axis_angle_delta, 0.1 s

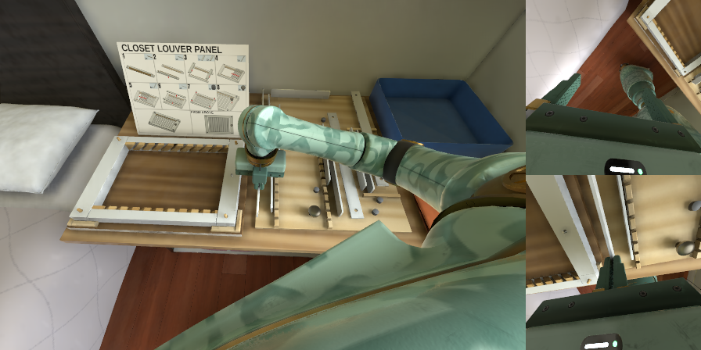R 395 -169 891, 3 4 -100, -51 -86 -4, 4. L 392 413 1248, 0 0 -100, 0 -100 0, 110. Base. Head -28 56. Camera 118 -33 1394, 49 -26 -83, -47 -88 0

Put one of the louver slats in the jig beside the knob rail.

right position: 1.7 2.0 1.4; rotation: 0.85 -0.52 0.00 8.0; gripper: 0.0
left position: 0.0 0.0 0.0
base: 0.0 0.0 0.0
